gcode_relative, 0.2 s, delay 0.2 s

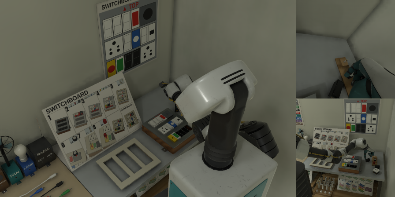R 636 -468 58, 0 0 -100, 77 -64 0, 35, tips 15 12 124, 16 81 126, 6 43 74, -9 40 66, -21 39 59. Base. Camera -253 372 1051, 63 -46 -63, -59 -81 0

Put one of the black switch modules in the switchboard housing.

G91 G1 X-1.3 Y0.8 Z-6.3 A0.1 B0.0 C0.5 S34.9
